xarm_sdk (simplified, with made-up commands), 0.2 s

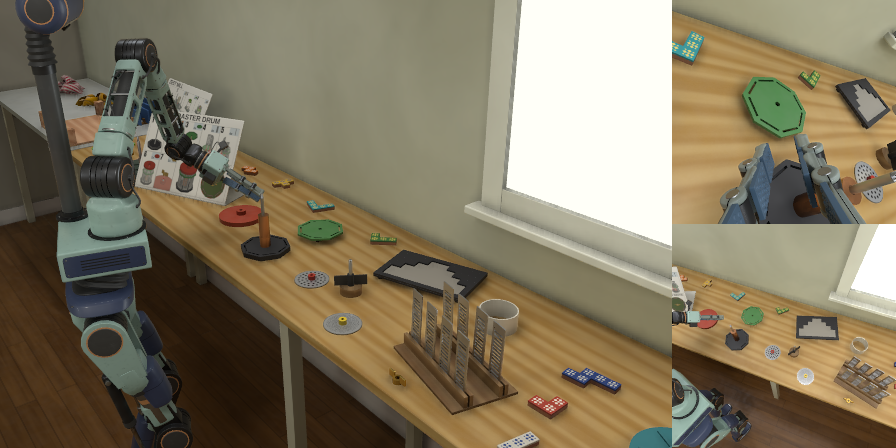R 457 251 997, 75 -38 -54, 15 -70 70, 25. Base. Camera 52 -1755 1809, 29 86 -42, 94 -33 -2
arm.set_servo_cartesian([456.9, 251.1, 996.8, 127.8, -28.2, 43.1])
arm.set_gripper_position(157)
base.move(0.0, 0.0, 0.0)

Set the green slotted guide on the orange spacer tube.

arm.set_servo_cartesian([471.4, 247.2, 982.9, 124.2, -22.4, 51.2])
